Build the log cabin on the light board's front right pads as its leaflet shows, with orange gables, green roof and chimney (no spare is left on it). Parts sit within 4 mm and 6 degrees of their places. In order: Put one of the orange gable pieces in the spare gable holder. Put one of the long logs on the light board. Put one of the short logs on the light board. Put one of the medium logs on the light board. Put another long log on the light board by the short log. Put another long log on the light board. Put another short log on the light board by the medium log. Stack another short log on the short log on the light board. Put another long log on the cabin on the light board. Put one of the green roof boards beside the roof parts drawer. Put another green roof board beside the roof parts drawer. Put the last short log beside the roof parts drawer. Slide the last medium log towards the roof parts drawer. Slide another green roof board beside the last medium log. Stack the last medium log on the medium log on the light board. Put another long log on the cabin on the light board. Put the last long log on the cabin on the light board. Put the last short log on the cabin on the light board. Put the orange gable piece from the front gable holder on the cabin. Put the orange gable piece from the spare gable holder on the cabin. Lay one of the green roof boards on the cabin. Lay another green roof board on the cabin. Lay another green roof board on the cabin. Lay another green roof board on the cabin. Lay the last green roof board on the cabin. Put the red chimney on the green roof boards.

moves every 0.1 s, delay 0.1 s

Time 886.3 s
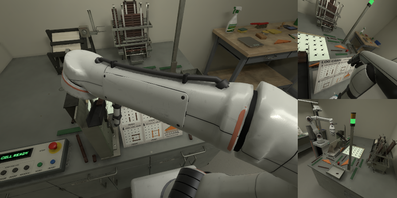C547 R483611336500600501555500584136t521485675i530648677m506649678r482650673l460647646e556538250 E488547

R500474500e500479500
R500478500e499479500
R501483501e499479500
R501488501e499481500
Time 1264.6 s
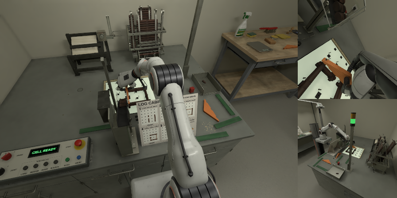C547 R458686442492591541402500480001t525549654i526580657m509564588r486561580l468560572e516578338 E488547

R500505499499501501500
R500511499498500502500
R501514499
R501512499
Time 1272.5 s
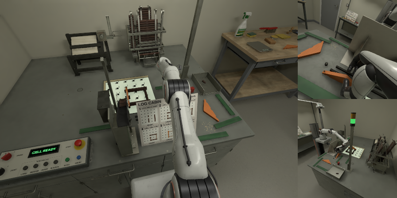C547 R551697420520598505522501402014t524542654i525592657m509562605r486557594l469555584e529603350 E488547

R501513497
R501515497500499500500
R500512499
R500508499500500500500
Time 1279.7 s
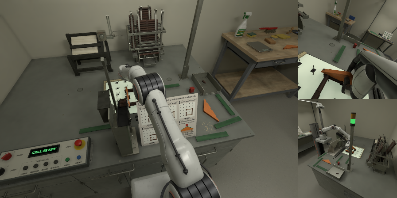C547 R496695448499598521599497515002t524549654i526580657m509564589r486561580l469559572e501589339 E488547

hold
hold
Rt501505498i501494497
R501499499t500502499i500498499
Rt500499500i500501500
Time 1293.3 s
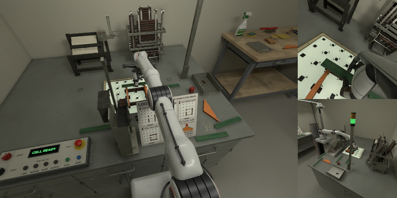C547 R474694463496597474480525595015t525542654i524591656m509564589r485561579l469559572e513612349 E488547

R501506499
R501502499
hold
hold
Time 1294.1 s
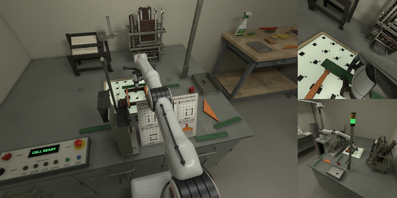C547 R474697463496597474480524595015t525541655i524592657m509564589r485561579l469559572e513614349 E488547

Rt500498500i500502500
Rt500497500i500503500
Rt499494500i499506500m500499503r500499502l500499502
Rt499494500m500499508r500500505
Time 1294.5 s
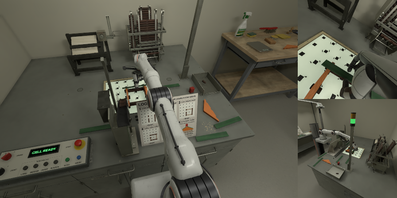C547 R474697463496597474480525595020t525538655i524596657m509564589r485561580l469559573e513614349 E488547

Rm500499508r500499506l501497507
Rt499498500m500500509r501495506l501499504
Rm500500508r500497507l501498507
Rm500499507r500500505l501499506
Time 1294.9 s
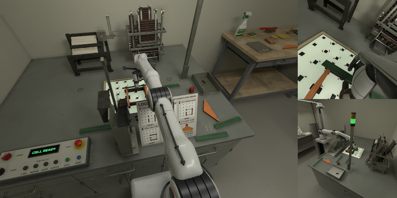C547 R474697463496597474480525595026t524534654i523599657m509563599r486558587l469557578e513614349 E488547

Rm500499505r500501505
Rr500500503
Rl501500501
Rr500499502
R501498498
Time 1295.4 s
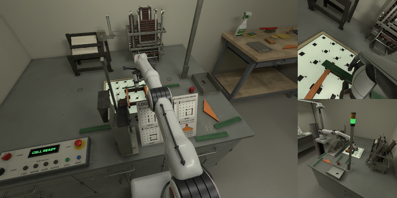C547 R474697463496597474480524595025t523533654i523599657m509562605r486558593l470556584e513614349 E488547

R501493499r500500501
R501488499
R501491498
hold
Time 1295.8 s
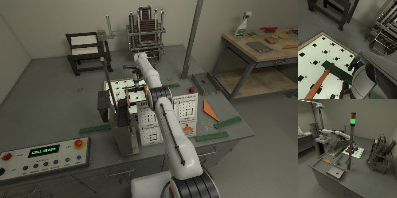C547 R474694463496597474480524595025t523534654i523599657m509562605r486557594l470556584e513612349 E488547

hold
hold
R501490499
R503482498500501500500
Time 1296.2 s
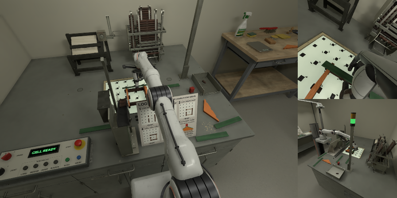C547 R474694463496597474480524595025t523534654i523599657m509562605r486557594l470556584e513612349 E488547

R515481494497508499500
R530485489493516498500
R545489483491525496500
R555493477490531495500
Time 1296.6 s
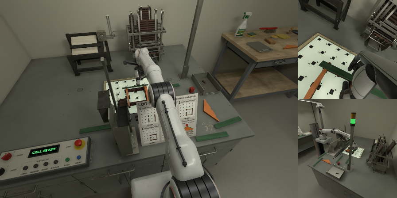C547 R480687461494595470492529595025t523534654i523599657m509562605r486557594l470556584e514605348 E488547

R560497471489533494500
R563502467489533493500
R562506465489533493500
R560509463490532493500
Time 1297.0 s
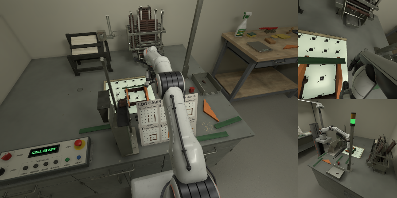C547 R508687448481590462545543579025t523534654i523599657m509562605r486557594l470556584e524586344 E488547

R559511462491532493500
R559512461491532493500
R559512460491532492500
R558511459492532492500
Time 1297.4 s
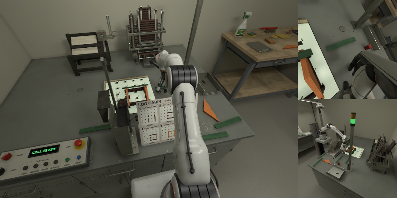C547 R529691434470588463576546547025t523534654i523599657m509562605r486557594l470556584e530580341 E488547

R557510459493532492500
R557510458493532492500
R557511458493531491500
R556511457494531491500
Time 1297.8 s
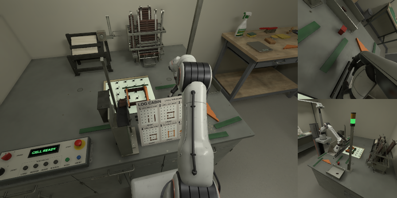C547 R557696415462588474592538494025t523534654i523599657m509562605r486557594l470556584e542576338 E488547

R554510455494532491500
R552509453494532491500
R549508450494533490500
R545507447495533489500
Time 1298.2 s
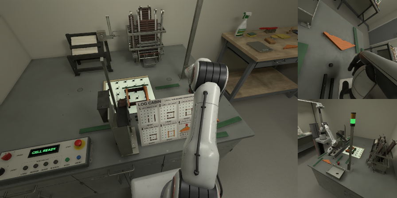C547 R580701396462592486582526448025t523534654i523599657m509562605r486557594l470556584e553574334 E488547

R541505443495533488500
R537504442494533487500
R533504443494533486500
R528504447494530487500
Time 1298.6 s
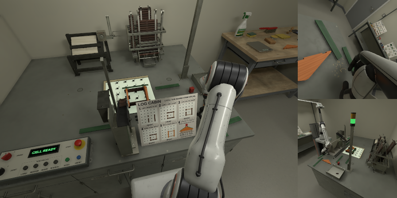C547 R596703376472596496554512416025t523534654i523599657m509562605r486557594l470556584e560571330 E488547

R522504457495523490500
R515503471497515493500
R507501485498508496500
hold
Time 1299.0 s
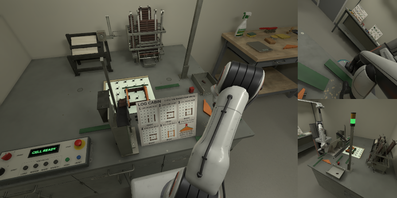C547 R607706357486599499520502402025t523534654i523599657m509562605r486557594l470556584e567569325 E488547

hold
hold
hold
hold
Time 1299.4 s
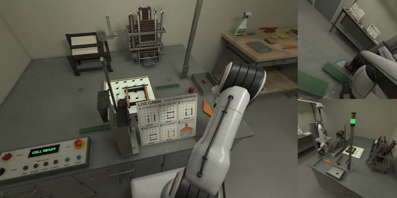C547 R607706357487599498519501402025t523534654i523599657m509562605r486557594l470556584e567569325 E488547

R499500499
hold
hold
hold
R498505500
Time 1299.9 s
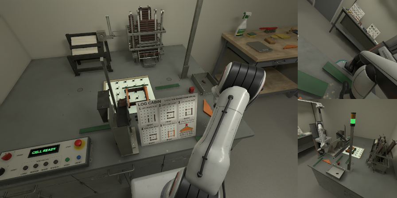C547 R607706357487599498519501402025t523534654i523599657m509562605r486557594l470556584e567569325 E488547

R498512501500501500500
R498515501
R499513500
R500509499
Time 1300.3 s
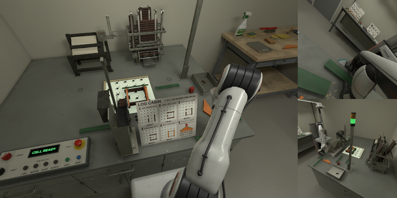C547 R606712357487599498519500402025t523534654i523599657m509562605r486557594l470556584e568573328 E488547

R500505499
hold
hold
Rt500504500i500497500
Rt501506500i501495500
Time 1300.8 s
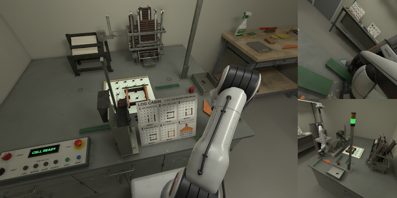C547 R607713357487599498519500402025t523534654i523599657m509562605r486557594l470556584e569574328 E488547

Rt501506500i501495500
Ri501495500
Rt500502500i500495500
Rt500499500i500499500
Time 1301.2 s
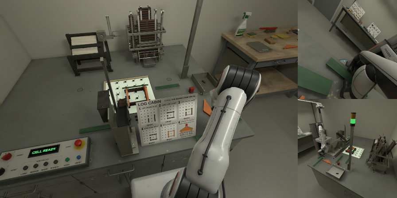C547 R607713357487599498519500402017t524539655i524594657m509562605r486557594l470556584e569574328 E488547

Rt500499499i500498499r500500499
Rt500502499i501497498m500500496r500500496l500500497
Rt500504498i501495497l501500496
Rm500500495r500500496
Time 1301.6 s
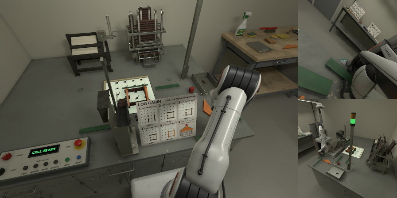C547 R606713357487599498519500402016t524539654i525592656m509562603r486557592l470556583e569574328 E488547

Rt500506499i500494499m500500495r500500496l501501496
Rr500500496
Rt501506499m500500496r500501496l500501497
Rm500500496r500501496l500501497
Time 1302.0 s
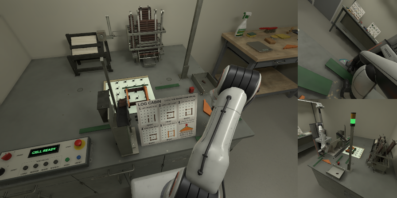C547 R607713357487599498519501402015t524540654i525590656m509562597r486557587l470557578e569574328 E488547

R499499499m500500496r500501496l500501497
R499491499i501495498m500500496r499501496l500501497
R499482499m500501496r499501497l500501497
R500472500t501507498i501494499r499501497
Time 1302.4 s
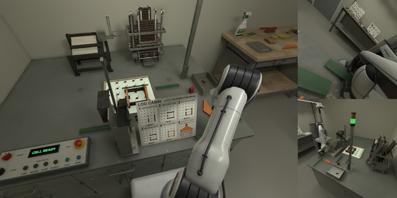C547 R606711357487599498519501402014t524540655i525590656m509562592r486558582l469558574e568573328 E488547

R502468502
R509473510498499501500m500501498r500502499l500501499
R515482521496498503500
R517490534495499503500
